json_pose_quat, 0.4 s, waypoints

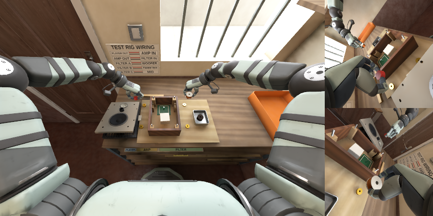R 559 -159 155, 0 0 -100, 21 98 0, 20, tips 13 17 104, 12 61 105, 5 37 54, -8 35 48. L 519 148 164, 0 1 -100, -1 100 1, 9, tips 14 -23 91, 15 -53 92, 6 -37 55, -8 -35 49. Base. Head 0 55. Camera 127 0 637, 57 0 -82, 0 -100 0
{"right": {"position": [0.559, -0.159, 0.155], "rotation": [0.002, 0.106, 0.994, 0.002], "gripper": 0.020, "thumb": [0.013, 0.017, 0.104], "index": [0.012, 0.061, 0.105], "middle": [0.005, 0.037, 0.054], "ring": [-0.008, 0.035, 0.048]}, "left": {"position": [0.519, 0.148, 0.164], "rotation": [0.001, 0.006, -1.000, -0.004], "gripper": 0.009, "thumb": [0.014, -0.023, 0.091], "index": [0.015, -0.053, 0.092], "middle": [0.006, -0.037, 0.055], "ring": [-0.008, -0.035, 0.049]}, "base": [0.000, 0.000, 0.000], "head": [0.001, 0.960]}

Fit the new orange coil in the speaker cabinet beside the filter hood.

{"right": {"position": [0.543, -0.055, 0.154], "rotation": [0.002, 0.029, 1.000, 0.001], "gripper": 0.005, "thumb": [0.014, 0.032, 0.101], "index": [0.014, 0.047, 0.102]}, "left": {"gripper": 0.000, "thumb": [0.014, -0.025, 0.090], "index": [0.016, -0.047, 0.089], "middle": [0.006, -0.037, 0.054]}}
